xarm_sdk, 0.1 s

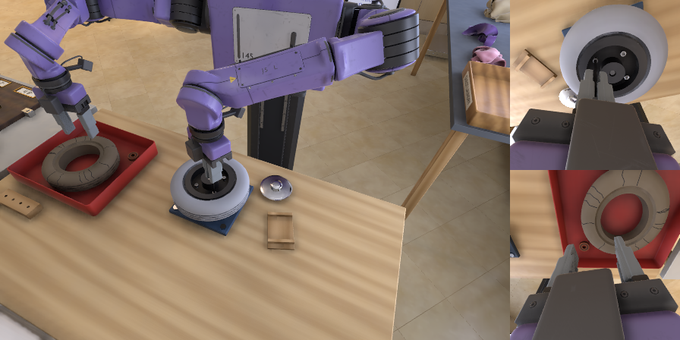R 430 -420 171, 0 0 -100, 0 -100 0, 56. L 473 -60 142, 0 0 -100, -63 -77 0, 8. Base. Camera 888 120 637, -67 -13 -73, -21 98 2
right.set_servo_cartesian([430.1, -420.2, 171.1, -180.0, -0.2, 0.1])
right.set_gripper_position(511)
left.set_servo_cartesian([473.1, -60.4, 142.2, -179.9, 0.1, -39.3])
left.set_gripper_position(73)
base.move(0.0, 0.0, 0.0)

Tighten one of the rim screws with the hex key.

right.set_servo_cartesian([430.2, -419.9, 171.3, -180.0, -0.2, 0.1])
left.set_servo_cartesian([475.2, -58.4, 142.0, -179.9, 0.1, -63.8])
left.set_gripper_position(0)
